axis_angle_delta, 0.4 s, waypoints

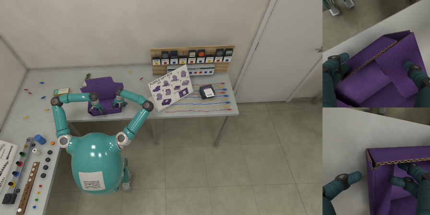R 485 -138 40, -2 23 -97, -17 96 23, 56, tips 0 -34 131, 12 48 146, -12 30 131. L 440 55 82, 11 21 -97, 47 85 23, 104, tips 0 62 146, 12 -59 147, -12 -60 147. Base. Camera -598 -571 1646, 55 2 -83, -2 -100 -4

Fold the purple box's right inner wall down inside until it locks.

right position: 0.1 -0.4 -0.9; rotation: 0.84 0.38 -0.39 5.8; gripper: 5.4; thumb: 0.0 0.2 0.2; index: 0.0 -0.3 0.0; middle: 0.0 -0.1 0.0
left position: -0.1 0.1 -1.6; rotation: -0.79 0.61 0.10 4.1; gripper: 8.9; thumb: 0.0 -3.0 0.2; index: 0.0 -0.1 -0.1; middle: 0.0 0.6 0.1
